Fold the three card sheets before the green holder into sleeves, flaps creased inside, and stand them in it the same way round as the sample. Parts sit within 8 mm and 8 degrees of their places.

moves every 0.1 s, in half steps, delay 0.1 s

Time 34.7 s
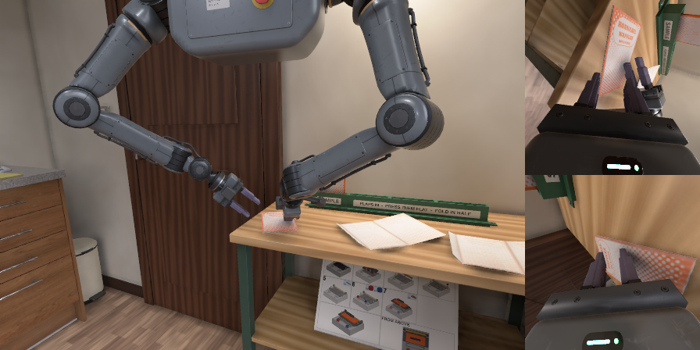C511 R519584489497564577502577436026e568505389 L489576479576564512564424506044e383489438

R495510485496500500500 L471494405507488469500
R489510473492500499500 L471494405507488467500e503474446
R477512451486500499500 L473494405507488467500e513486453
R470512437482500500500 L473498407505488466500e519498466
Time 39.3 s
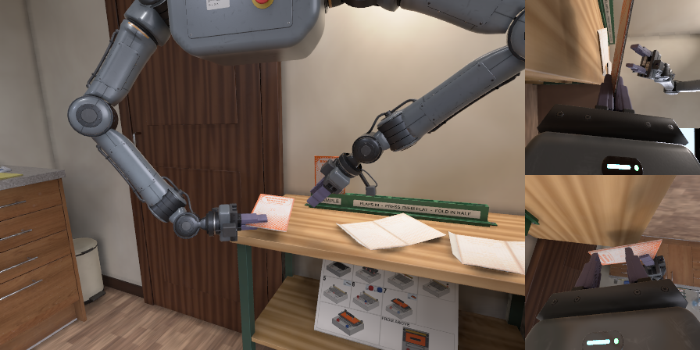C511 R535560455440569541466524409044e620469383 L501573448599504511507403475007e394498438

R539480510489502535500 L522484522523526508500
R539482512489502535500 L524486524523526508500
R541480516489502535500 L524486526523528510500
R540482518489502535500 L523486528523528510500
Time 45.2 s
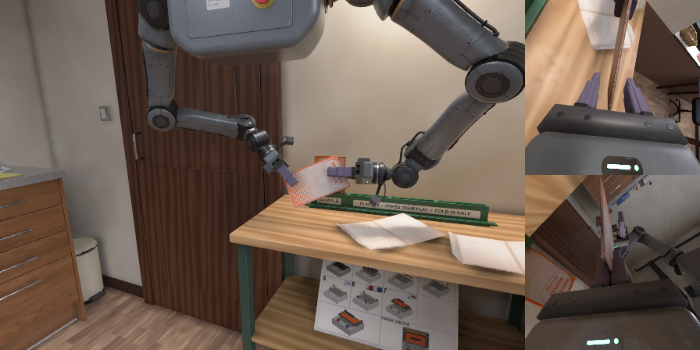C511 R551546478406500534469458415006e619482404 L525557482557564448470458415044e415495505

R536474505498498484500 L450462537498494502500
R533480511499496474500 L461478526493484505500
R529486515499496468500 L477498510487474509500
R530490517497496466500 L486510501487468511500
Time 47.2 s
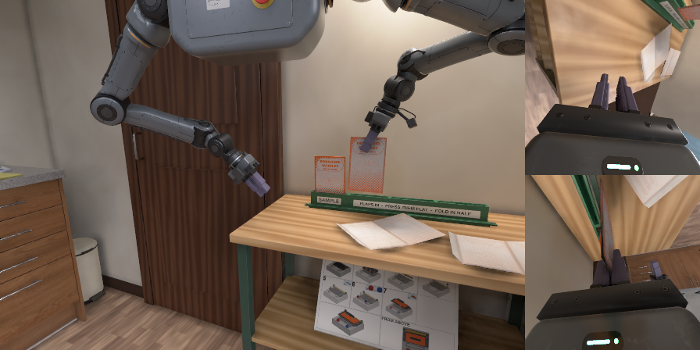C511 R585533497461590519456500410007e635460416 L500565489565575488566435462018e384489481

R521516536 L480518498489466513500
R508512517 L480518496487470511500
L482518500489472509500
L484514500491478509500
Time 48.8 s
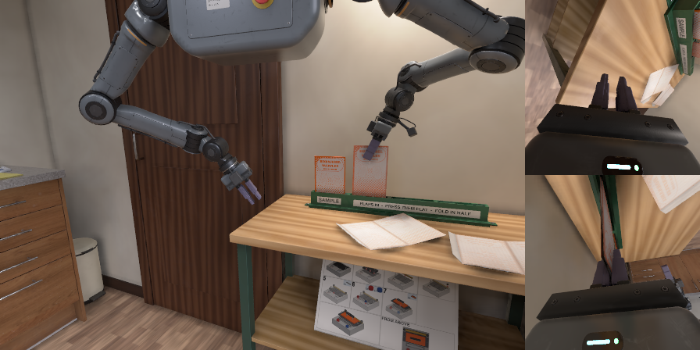C511 R590541506462591519456500410006e632467422 L493571488558582500582442499018e381489473

R500524500
R500526500
R500528500
R500526500
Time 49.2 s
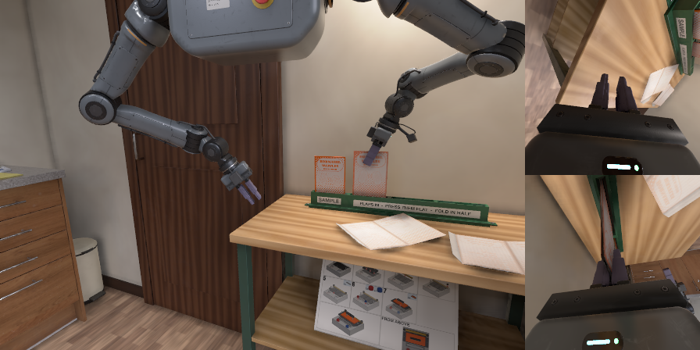C511 R591547506462591519456500410006e631469422 L493571488558582500582442499018e381489473

R500522500
R500514500
hold
hold
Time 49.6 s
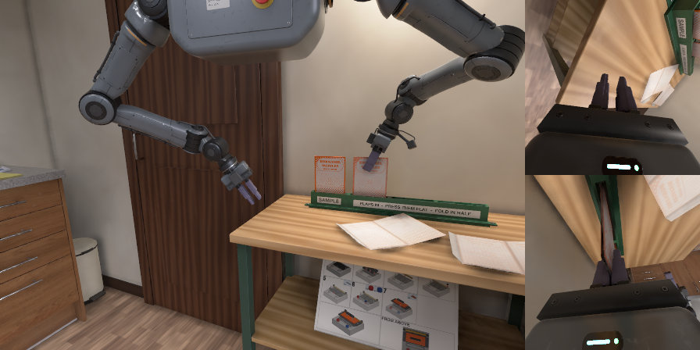C511 R591551506462591519456500410007e630471423 L493571488558582500582442499018e381489473

R500500500
hold
hold
hold
R500500500500500500529
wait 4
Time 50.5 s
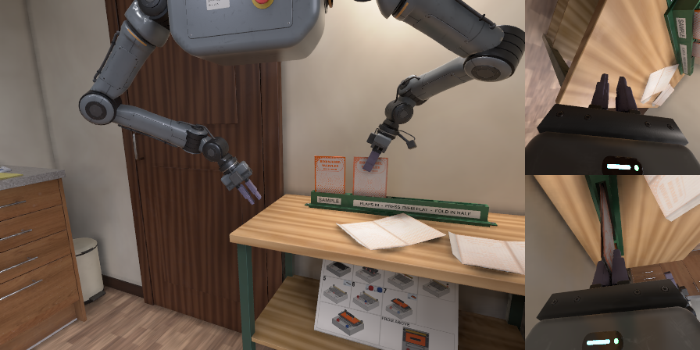C511 R591551506462591519456500410013e630471423 L493571488558582500582442499018e381489473

hold
R500492500
R500474498
R502450498
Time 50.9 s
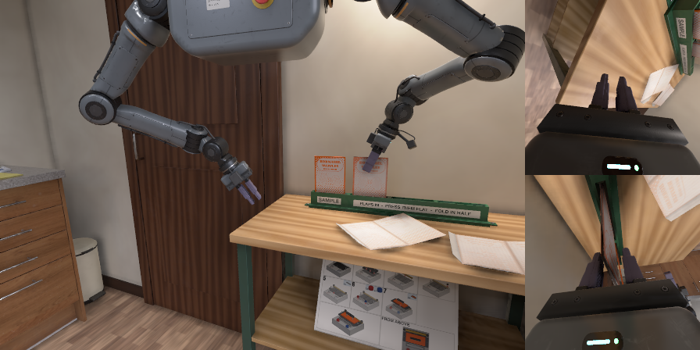C511 R591550506462591519456500410035e630471423 L493571488558582500582442499018e381489473

R505426494
R498424480500496498504
R479450444499488492500
R464484414497482488500
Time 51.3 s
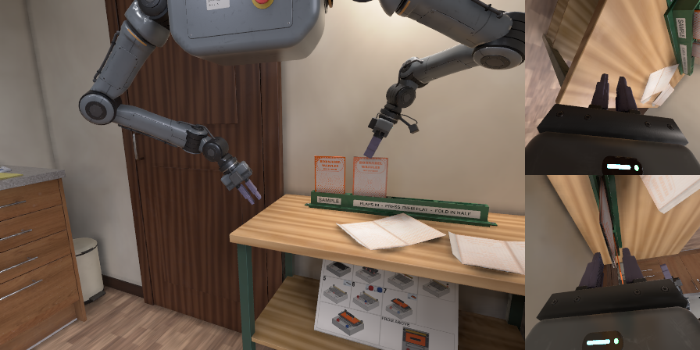C511 R591536504463591519457501410035e634464420 L493571489558582500582442499018e381489473

R465510404497480488500
R473526403497480488500
R483538406497482486500
R489546406497482486500
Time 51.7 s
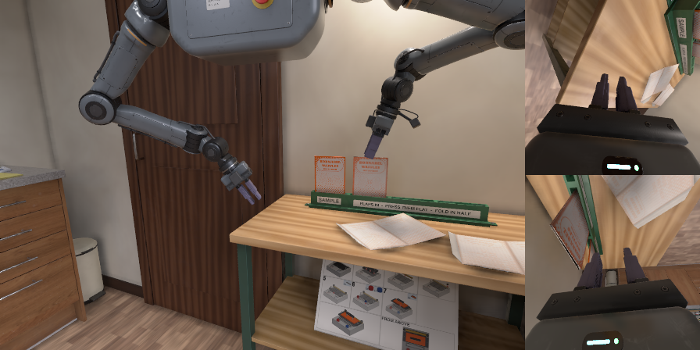C511 R584537484470595512471503404039e636455411 L493571488558582500582442499018e381489473

R491550407497480488500
R495550409499480488500
R495550409499482486500
R495552409497482486500
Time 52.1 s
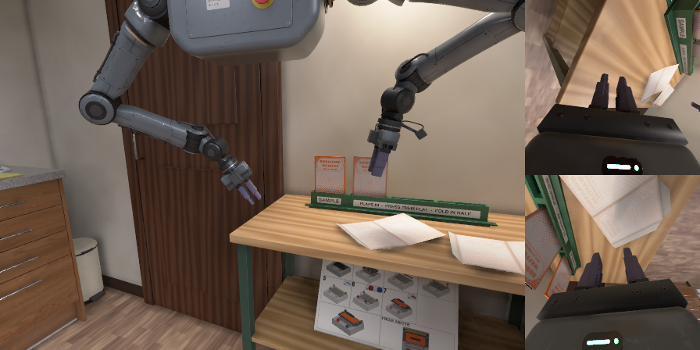C511 R582548463478597507485504401039e637448404 L493571488558582500582442499018e381489473

R493552411497482488500
R495552411497482488500
R495552411497480486500
R494556419499480486500
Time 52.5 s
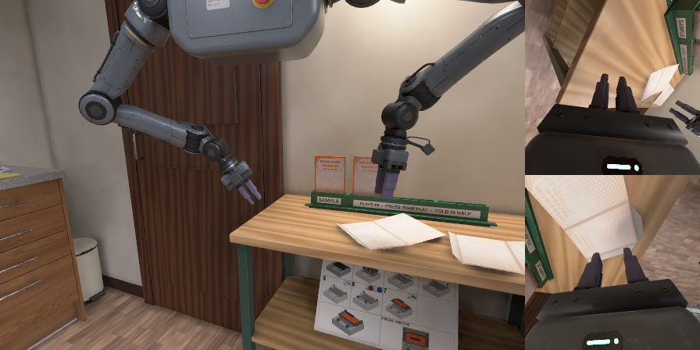C511 R581559443488599503499503400039e637445400 L493571488558582500582442499018e381489473

R496568439499482486500
R500570462499484488500
R500558484499488492500
R500538496499492494500
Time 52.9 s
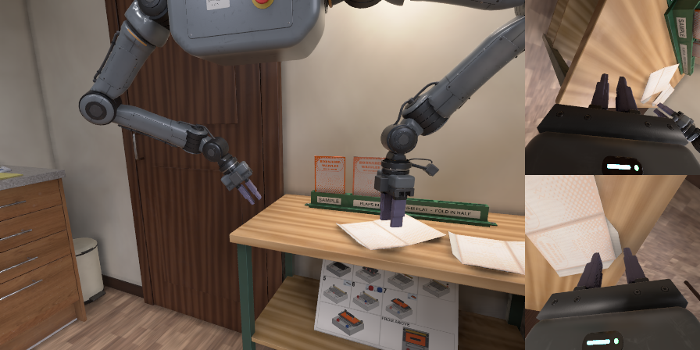C511 R580573429498600501514501401039e633453395 L493571488558582500582442499018e381489473

R502516502
hold
hold
hold
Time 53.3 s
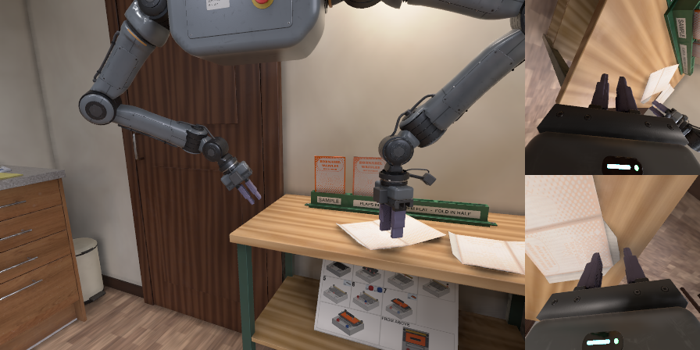C511 R581578429500600500517500401039e631458394 L493571488558582500582442499018e381489473

R500520502
R500540502500500502500
R498544502
R498538502
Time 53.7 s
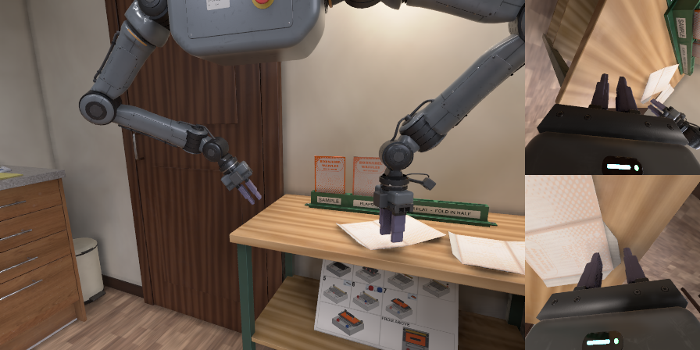C511 R581583429500600500517500401039e629461394 L493571488558582500582442499018e381489473

R500528502
R500516500
hold
hold
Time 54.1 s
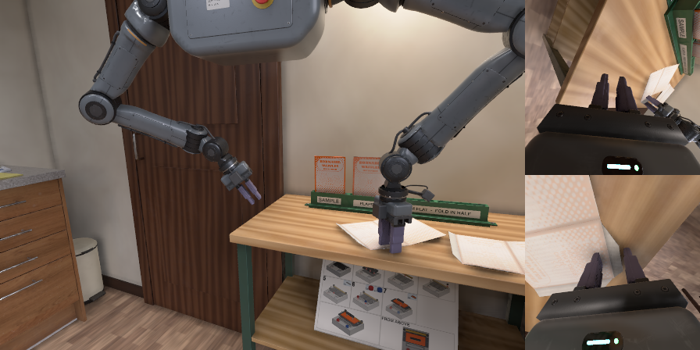C511 R580589429500600500517500401039e627466393 L493571488558582500582442499018e381489473

R502500500
R502500500500500500460
hold
hold
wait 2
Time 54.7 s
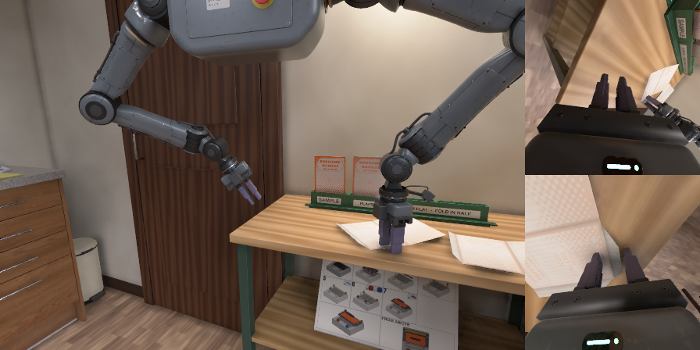C511 R581589429500600500517500401034e627466393 L493571488558582500582442499018e381489473

hold
hold
hold
R501514486
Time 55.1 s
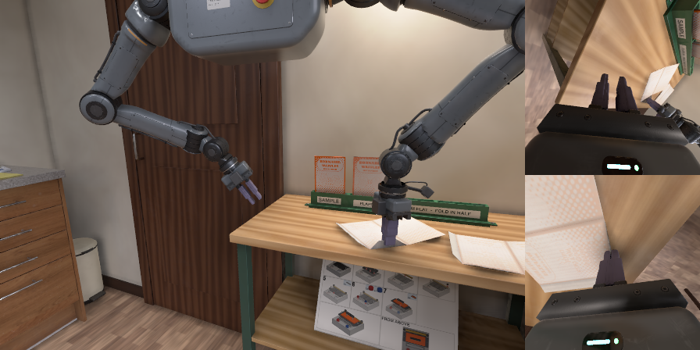C511 R580587431499600502517502401000e628464393 L493571489558582500582442499018e381489473

R501506488
R493500491498500500500
R478500502504502500500
R459500512512504501500
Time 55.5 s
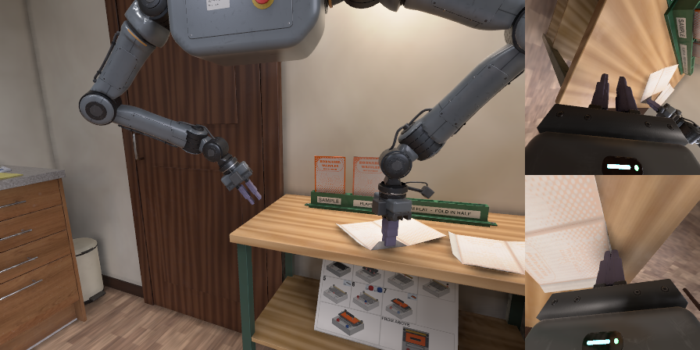C511 R579587430499600502517502401000e628464393 L493571488558582500582442499018e381489473

R444500519520504502500
R434500522528506503500
R429500527532506505500
R426502533534506503500
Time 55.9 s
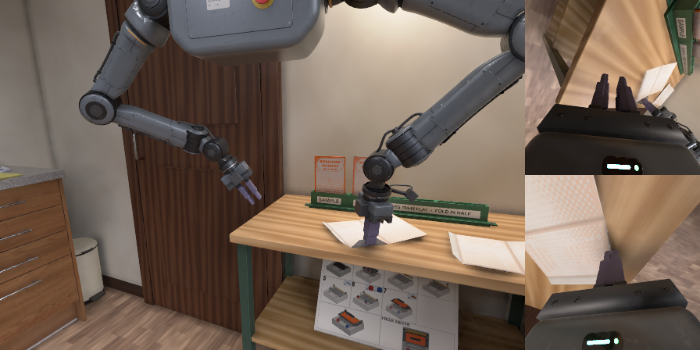C511 R567587435497598518512519403000e623469389 L493571488558582500582442499018e381489473

R426502537536508504500
R422500539532508503500
R424500539524508500500
R424500541516508500500
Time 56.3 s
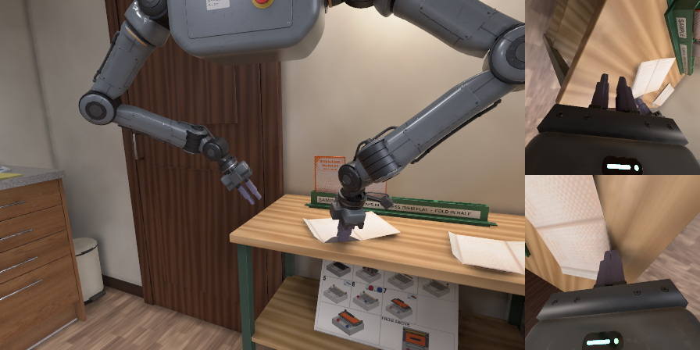C511 R550587442496591541506541409000e611480383 L493571488558582500582442499018e381489473

R428500537506506501500
R439500528502506500500
R458500520
R475500512500502500520
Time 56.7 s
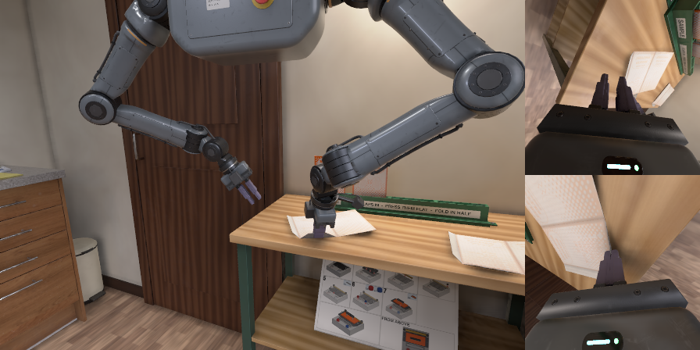C511 R536587450499589546502546411000e597491382 L493571488558582500582442499018e381489473

R491500505
hold
hold
R500500500
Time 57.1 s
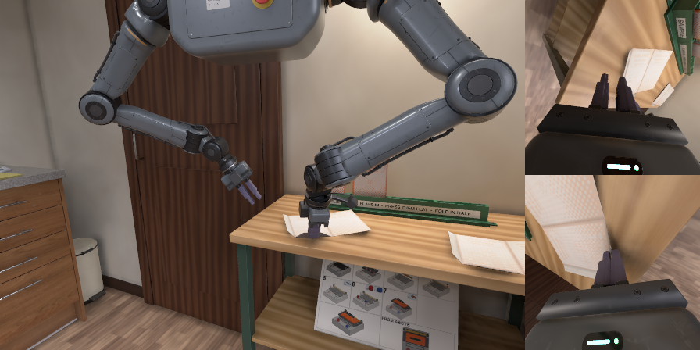C511 R534587451499589546502546411011e594493382 L493571488558582500582442499018e381489473

hold
R500492496
R501476488
R505456494502498500540 L506496501500498500500
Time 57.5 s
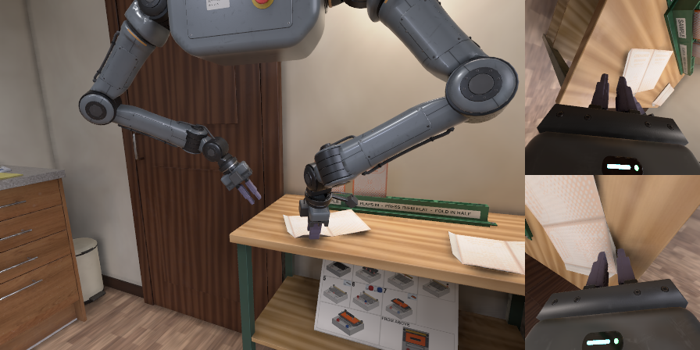C511 R534585450499589546502546411020e594493382 L493571488558582500582442499018e381489473

R508442517504494500540 L518488500500494500500
R518444544506490501540 L540488502500490502500
R525460569510488501540 L562494504500484502500
R529482577510488501528 L570512507500478500500
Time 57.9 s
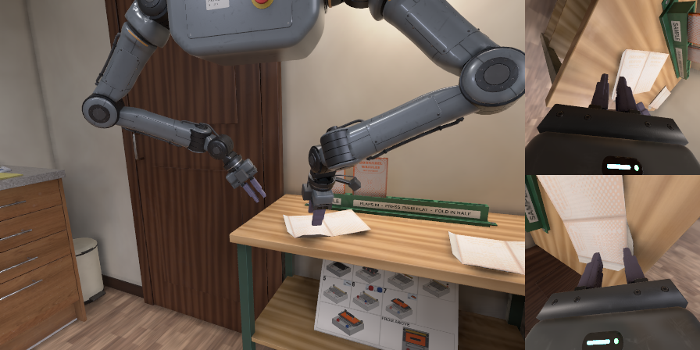C511 R536574456496587549506549413045e599489382 L499569489557582503582443504018e384491472

R527498573508490501500 L560540504500476500500
R520508560506492501500 L540550502500480500500
R514512542504494500500 L524542502500486500500
R506508525504496500500 L512526501500492500500
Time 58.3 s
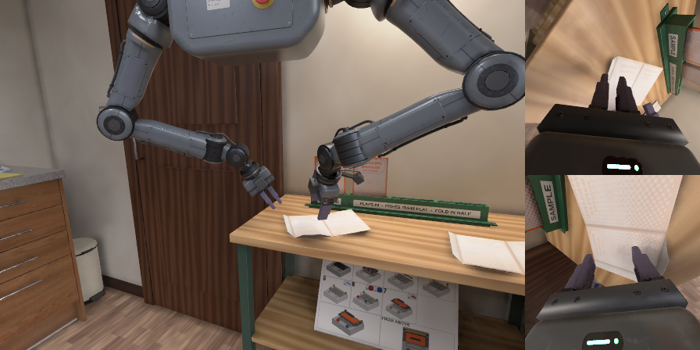C511 R542574470492584553512554417066e606489389 L510577490556582511580443517018e395500467

hold
hold
R500500500 L498500500
hold
